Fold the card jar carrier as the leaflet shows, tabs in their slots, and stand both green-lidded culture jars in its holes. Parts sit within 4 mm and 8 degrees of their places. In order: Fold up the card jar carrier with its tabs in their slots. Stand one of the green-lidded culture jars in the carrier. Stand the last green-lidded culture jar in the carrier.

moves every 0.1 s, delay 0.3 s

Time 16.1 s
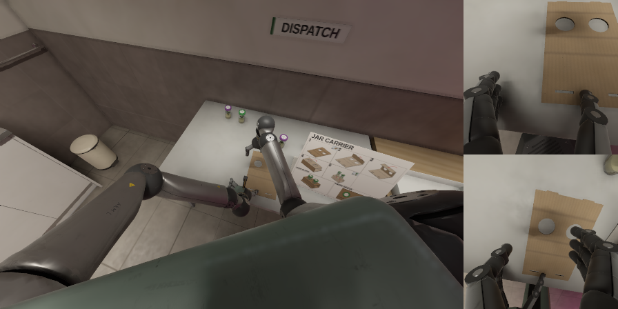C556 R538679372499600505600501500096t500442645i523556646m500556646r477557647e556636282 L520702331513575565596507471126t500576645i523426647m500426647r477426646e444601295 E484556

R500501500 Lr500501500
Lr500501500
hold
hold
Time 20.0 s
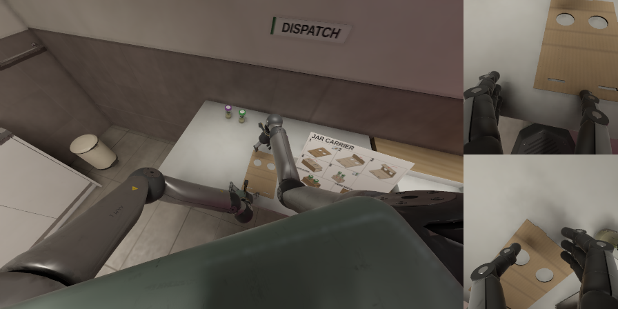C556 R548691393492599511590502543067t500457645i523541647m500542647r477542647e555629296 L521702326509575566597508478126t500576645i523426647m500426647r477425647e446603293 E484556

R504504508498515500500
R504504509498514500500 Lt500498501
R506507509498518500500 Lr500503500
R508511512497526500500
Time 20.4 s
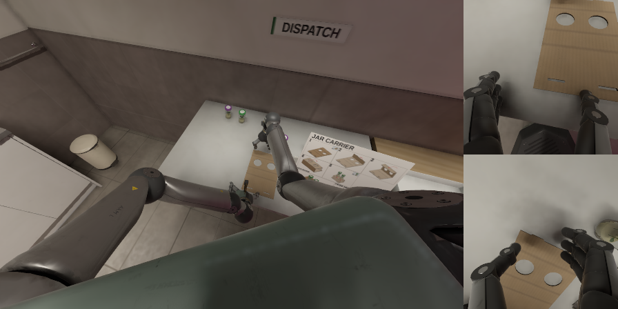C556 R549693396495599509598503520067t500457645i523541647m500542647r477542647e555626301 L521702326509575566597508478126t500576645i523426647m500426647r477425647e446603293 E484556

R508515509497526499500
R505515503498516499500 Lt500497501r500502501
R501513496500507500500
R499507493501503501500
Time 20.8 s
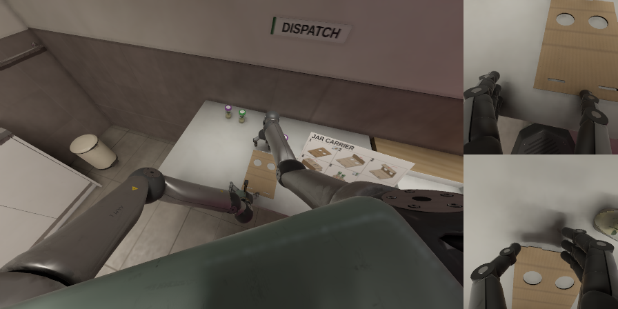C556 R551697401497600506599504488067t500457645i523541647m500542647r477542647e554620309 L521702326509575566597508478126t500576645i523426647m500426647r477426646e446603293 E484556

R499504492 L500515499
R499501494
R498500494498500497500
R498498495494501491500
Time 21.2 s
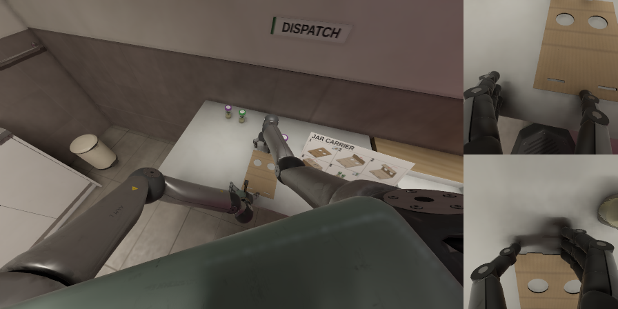C556 R551701400497600505597504477067t500457645i523541647m500542647r477542647e553618311 L521701326509575566597508478126t500576645i523426647m500426647r477426646e446603293 E484556

R502501500501500502500 L501500500500500500500t500497502r500503502
hold
R503500498 Lt500499500
Lt500501499
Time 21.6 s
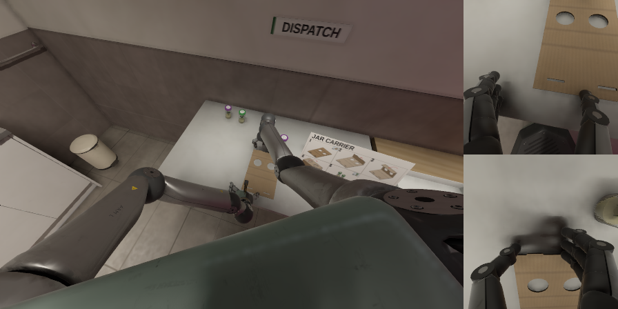C556 R550700399503600503598498478067t500457645i523541647m500542647r477542647e553617311 L521701325511575565597507477126t500575645i523426647m500426647r477425646e445603292 E484556

Lr500506502
R498499499 L498502499501500502500t500503499
R497498501499499500500r500499500 L498504500501501504500
R497498501499498501500 L498507501501503507500
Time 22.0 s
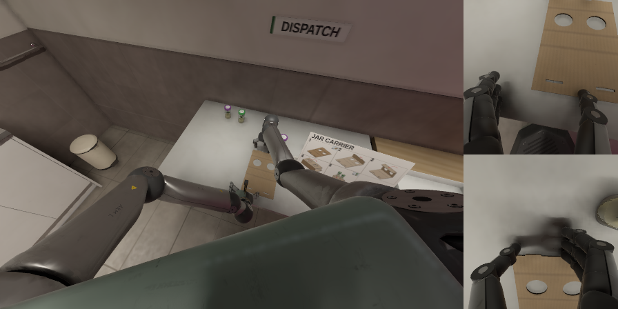C556 R550701399497600506597504478067t500457645i523542647m500542647r477542647e552619308 L521701325510575566597507477126t500574645i523426647m500426647r477426647e444603292 E484556

R497498501 L497510501501503509500r500499500
R497501498500500500500 L497512501501503509500r500497499
R497501496 L498513500500502509500
R498502494500501500500 Lt500496502
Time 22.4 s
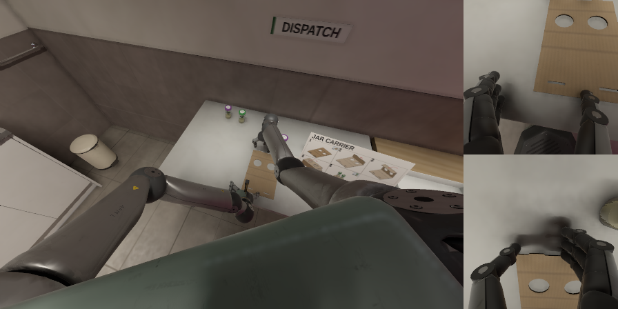C556 R550701400496600505598505480067t500457645i523542647m500542647r477542647e553618310 L521701326509574567596511476126t500578644i523426647m500426647r477429648e446603292 E484556

R498502494 Lt500495502
R498501493498501497500 Lt500494502
R497498493495501492500 Lt500493503
R498496493492501489500 L498512498502501510500t500493503
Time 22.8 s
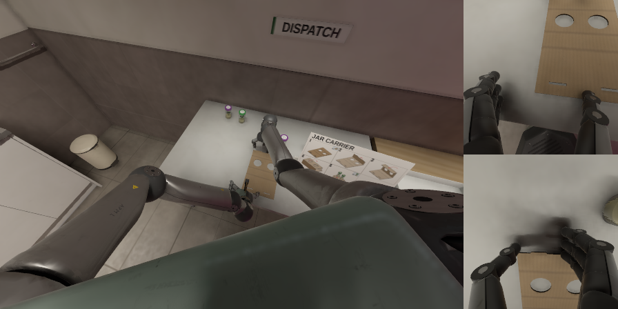C556 R549701399497600506598504479067t500457645i523542647m500542647r477542647e552619309 L521701327509574566596510475126t500580643i523426647m500426647r477427647e446602293 E484556

R498496493492500488500 Lt500492503
R498496493493497489500 Lt500491504
R497498491496492494500
R498500492499486500500 Lt500490504
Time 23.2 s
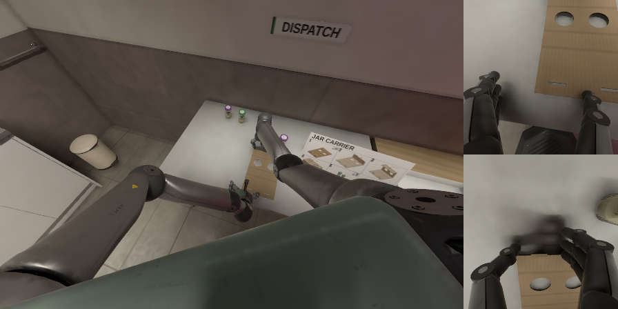C556 R548700399509600500598491481067t500457645i523542647m500542647r477542647e551616312 L521701326510574566596510474126t500579643i523426647m500426647r477426647e446602293 E484556

R500502496500481505500 Lt500489505
R501503498500482509500 Lt500488505
R501505496501490513500
R501506493502501514500 Lt500487505
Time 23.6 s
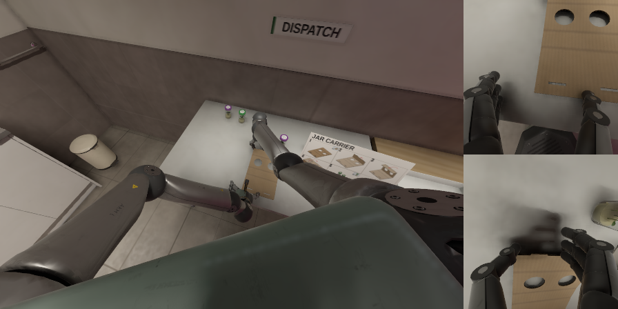C556 R547698398515599500599485497067t500457645i523542647m500542647r477542647e551615313 L521701326510574566596510474126t500579643i523426647m500426647r477426647e446602293 E484556

R501504489501510509500
R501502489501516506500 Lt500486505
R502500493502517507500
R502498497504513511500 Lt500486505
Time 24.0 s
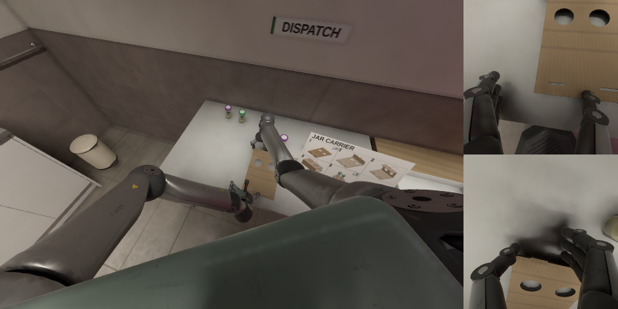C556 R547699398498600505600501503067t500457645i523542647m500542647r477541647e553620308 L521701326511575566596509474126t500578644i523426647m500426647r477426647e446602293 E484556

R501497495504505513500r500499500 L496512501t500486505
R500498492504496512500 Lt500486505
R497500490502488507500 Lt500486505
R496502490500486503500 Lt500485505
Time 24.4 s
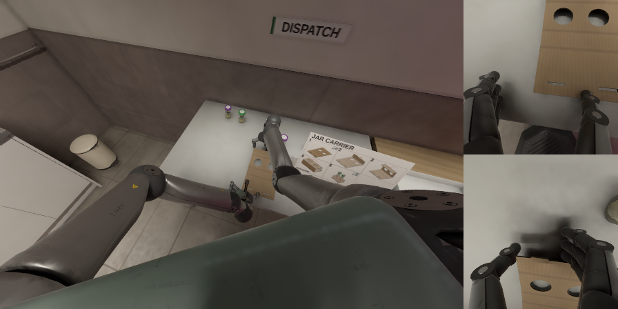C556 R548698398487599511597515483067t500457645i523542647m500542647r477543647e550623304 L521701326511575566596509474126t500577644i523426647m500426647r477426647e446602293 E484556

R497502492499492501500
hold
Rr500498500 Lt500485505
hold
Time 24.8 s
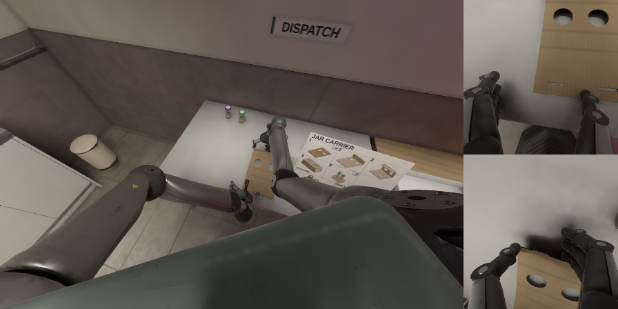C556 R548697396478597511597523499067t500457645i523542647m500542647r477542647e549624302 L521701326511575566596509474126t500577644i523426647m500426647r477426647e446602293 E484556

R499502493498497500500 Lt500485505
R497502489498487501500
R496502485499479500500 Lt500484506
R496503483499477497500
R497504484499477494500r500497500
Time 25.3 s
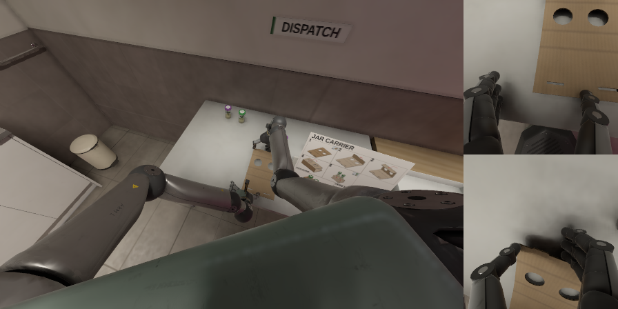C556 R547697395477597509597523507067t500457645i523542647m500542647r477542647e549624302 L521701326511575566596509473126t500577644i523426647m500426647r477426647e446602293 E484556

R498505485499479490500
R498506486501484487500r500495500 Lt500484505
R498507489503492484500
R497507491503499484500i500501500
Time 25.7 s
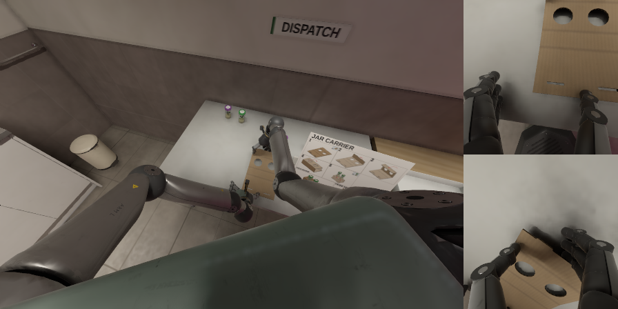C556 R546698390482598502590516540067t500457645i523542647m500542647r477544647e551625300 L521701326511575566596509473126t500576645i523426647m500426647r477426647e446602293 E484556

R496505492503505485500r500495499 Lt500484505
R497503493502508489500t500498500 Lt500484505
Rr500494499 Lt500484505
R499503496500502497500
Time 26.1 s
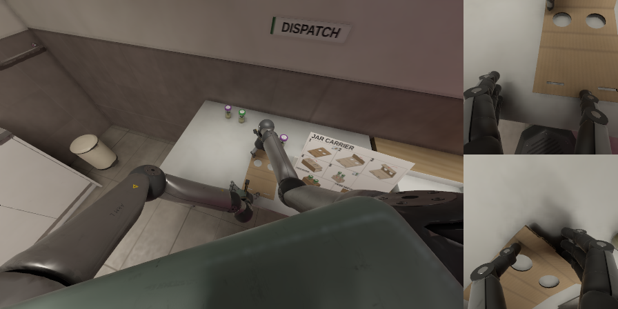C556 R545700387502600505587496549066t500457645i523542647m500542647r477544647e556629296 L521701326511575566596509473126t500576645i523426647m500426647r477426647e446602294 E484556

hold
R499502497t500496500
hold
R498502496500502497500t500494500i500502500m500502500r500496500
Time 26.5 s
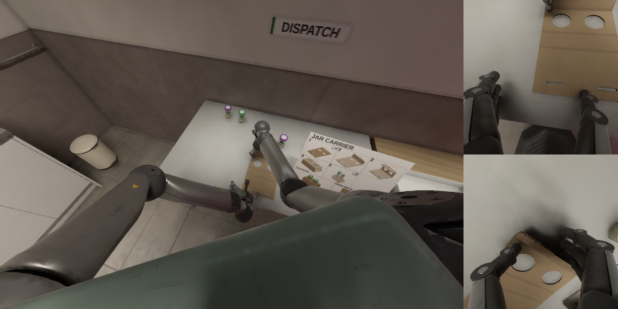C556 R544700387509599506589490544066t500458645i523542647m500542647r477543646e557629296 L521701326511575566596509473126t500576645i523426647m500426647r477426647e446602294 E484556

R497500494501505494500t500493500
R495499492501507492500m500502500
R494500490500508492500t500491501i500502500m500502500r500498501
R494500489500508494500t500490501i500501500
R494501488500508497500t500487501i500502500m500503500r500501501
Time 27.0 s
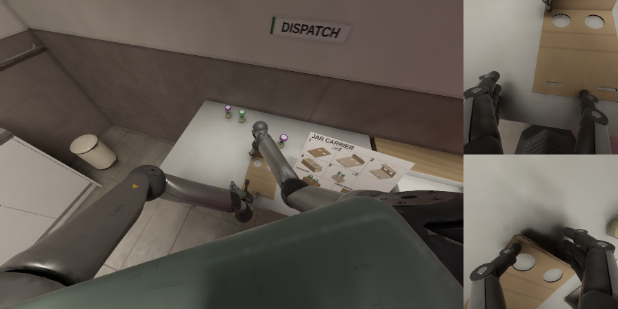C556 R544699386514599507591485540067t500458644i523543647m500543647r477543646e558629296 L521701326511575566596509473126t500575645i523426647m500426647r477426647e446602294 E484556

R493502487499507500500t500488501i500501500m500501500r500499500
R493502487499508502500t500487500i500504500m500504500r500501500
R495502490500509505500t500489499i500504500r500500499
R498502498500510508500t500493499i500506500m500506500r500502500
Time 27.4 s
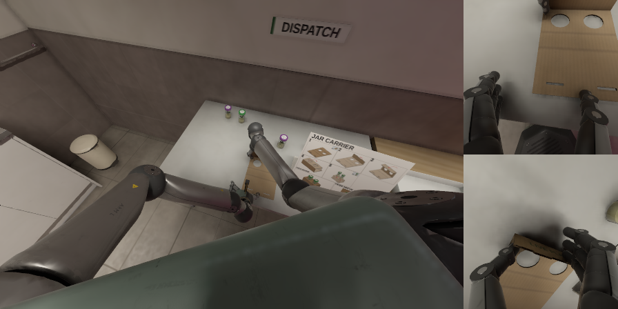C556 R542698383519598505594480529074t500453645i523545647m500545647r477545647e559629295 L521701326511575566596509473126t500576645i523426647m500426647r477426647e446602294 E484556

R500504506500510511500t500501500i500504500m500504500r500499500
R502505511501511511500t500501500i500506500m500506500r500502500
R502505511501511510500t500503500i500502500m500503500r500499500
R501504508501510508500t500498500i500505500m500505500r500502501
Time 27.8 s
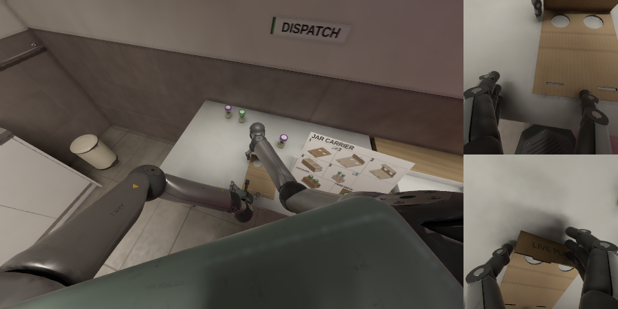C556 R540698381513599504597487520088t500443645i523549647m500548647r477551646e557630293 L521701326511575566596509473126t500576645i523426647m500426647r477426647e446602294 E484556

R499504502500508505500t500497500i500504500m500504500r500502501
R498502497r500502501 Lt500485505
R497499493
R497493493
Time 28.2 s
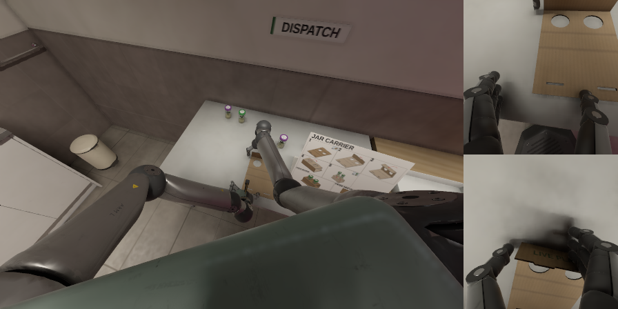C556 R541700386498600504600501504092t500444645i523554647m500554647r477556646e551629296 L521701326511575566596509473126t500576645i523426647m500426647r477426647e446602294 E484556

R497487493500501500500
R497484491r500497501
R497482490r500495501
R497482488
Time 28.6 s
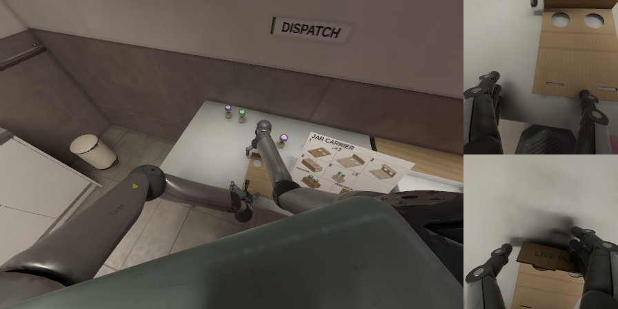C556 R540697385498600504600502502096t500442645i523556647m500556647r477560647e551629294 L521701326511575566596509473126t500576645i523426647m500426647r477426647e446602294 E484556

R496481486r500493501
R495482484
R493483480r500492501
R492485476r500491501
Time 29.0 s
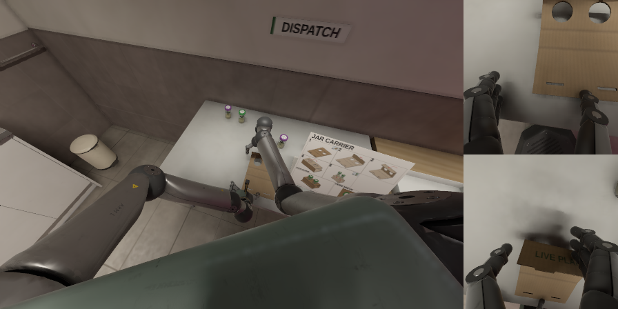C556 R539689382498600505600502503096t500442645i523556647m500556647r477561646e553631291 L521701326511575566596509473126t500576645i523426647m500426647r477426647e446602294 E484556

R491487472r500489501
R490490469r500488501e504509477
R489494468r500488501
R489498466499501501500r500488501
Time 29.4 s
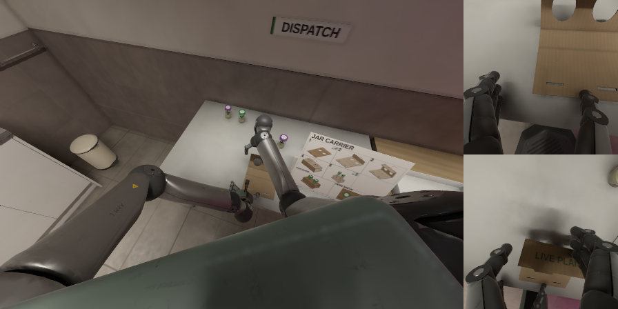C556 R537682376499600505600501503097t500442645i523556647m500556647r477562646e556634286 L521701326511575566596509473126t500576645i523426647m500426647r477426647e446602294 E484556

R490501471r500489501
R494502483
hold
R500501499r500497501
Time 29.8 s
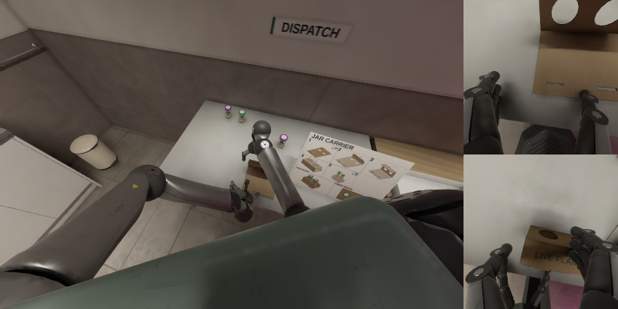C556 R533678362499600504600501502097t500442645i523556647m500556647r477555646e559637277 L521701327511575566596509473126t500576645i523426647m500426647r477426647e446602294 E484556

Rr500498501 Lt500486505
Rr500500501
R503503498500504501500t500499500i500502500m500502500r500502501
R512509495501513501500r500503500 Lt500485505
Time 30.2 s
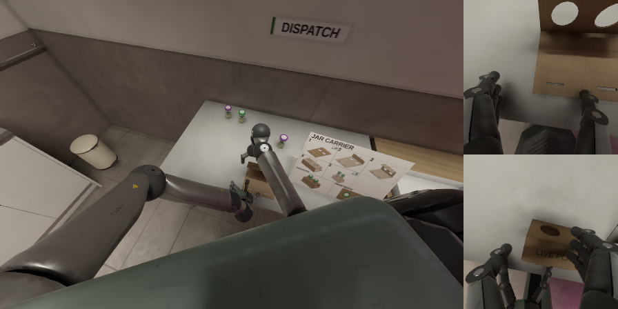C556 R532678359499600504600501502097t500441645i523556647m500556647r477552647e560638274 L521701326511575566596509473126t500576645i523426647m500426647r477426647e446602294 E484556

R519515491501517501500r500505500
R523517487499512501500r500506500
R524518486497506501500r500507500
R526519488496504500500r500509499
R524520491495503500500r500507499
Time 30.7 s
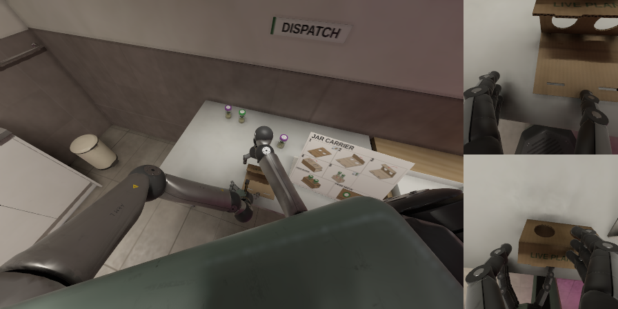C556 R536681357499600505599502487099t500441645i523558647m500558647r477551647e562639270 L521701327511575566596509473126t500577644i523426647m500426647r477426647e446602294 E484556

R519519494495502499500r500505499
R511519495494500496500
R504521496493497491500 Lt500484505
R500519495494495490500
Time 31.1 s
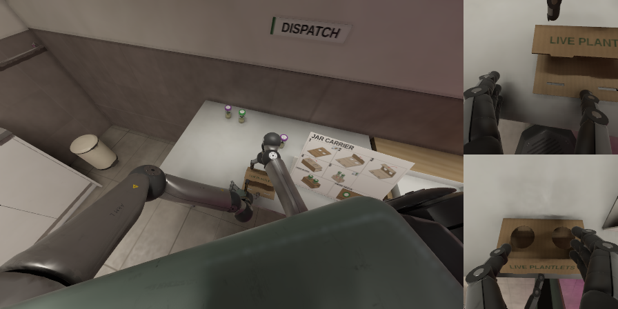C556 R546688352499600498598501479099t500441645i523558647m500558647r477558647e563639266 L521701327511575566596510473126t500577645i523426647m500426647r477426647e446602294 E484556

R499512492497495494500r500499500
R497503490499496499500
R497498489500499500500r500498500
R497496490500501501500r500497501 Lt500484506
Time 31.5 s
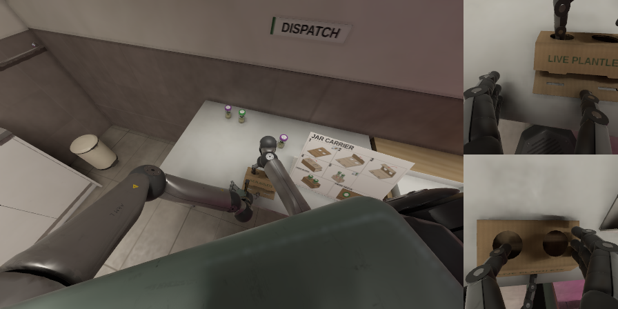C556 R548697350510599489598488484099t500441645i523558647m500558647r477561646e567638271 L521701327511575566596509473126t500576645i523426647m500426647r477426647e446602294 E484556

R497495492500501501500
R498494493t500499500r500496501
R498494493
R497494493500499501500t500498499m500499500r500495500
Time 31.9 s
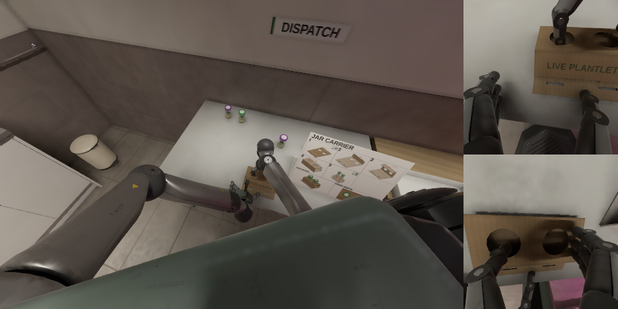C556 R547697346512599489598487485099t500441645i523558647m500558647r477561646e569638268 L521701326511575566596509473126t500576645i523426647m500426647r477426647e446602294 E484556

R497493491501499501500
R496493489503498500500t500497499r500496500
R496495488503498500500r500498500 Lt500485505
R495498486503498501500t500495499i500499500r500500501
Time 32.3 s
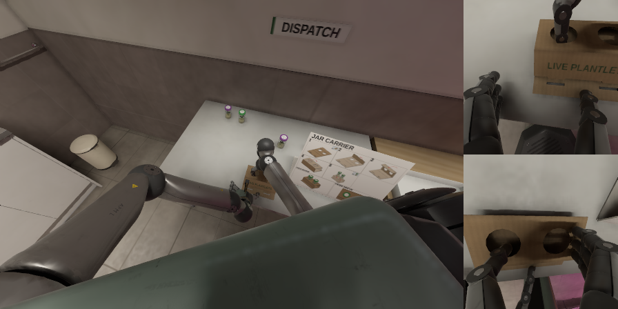C556 R547694345513599489598486484100t500442645i523558647m500559647r477560646e571638267 L521701326511575565596509473126t500576645i523426647m500426647r477426647e445601294 E484556

R495501484502498500500r500501500
R495503483502499500500t500494499i500498500r500502500
R495503486502499502500
R495504487499499503500r500501500
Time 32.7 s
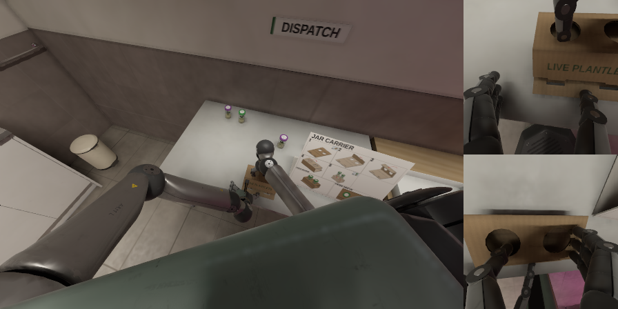C556 R546691342514599495597485482098t500443645i523559646m500559647r477557646e575638264 L521701326512575565596509473126t500576645i523426647m500426647r477426647e445601294 E484556

R496504487491500504500t500495499
R498504488487501506500
R498505491i500501500r500498501
Lt500486505
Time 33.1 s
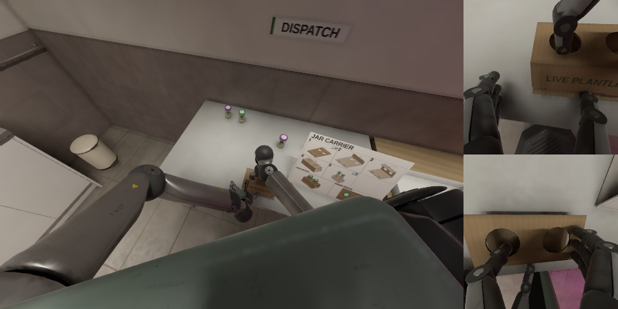C556 R545691338515599497597485481099t500441645i523558646m500558647r477559646e577638261 L521701327511575566596509473126t500576645i523426647m500426647r477426647e445602294 E484556

Rt500494499i500500501r500497501
Lt500485505
Ri500500501m500498501
Rr500497501
